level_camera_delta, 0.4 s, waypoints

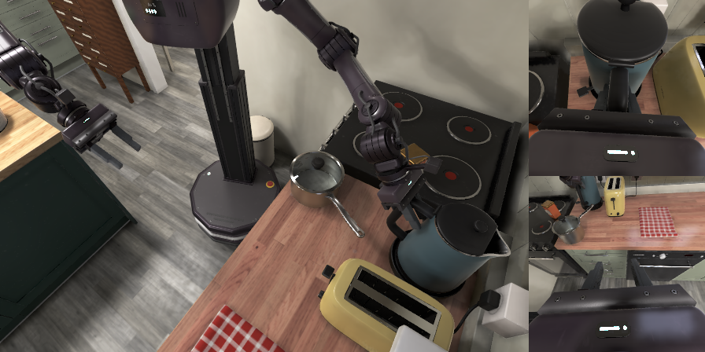R -352 492 444, 73 57 -39, -47 0 -88, 50. L 330 610 317, 50 71 -49, -69 0 -72, 24. Camera 762, -4 80 60, 100 5 0

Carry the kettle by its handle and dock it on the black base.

R500500500 L500500501500500500526
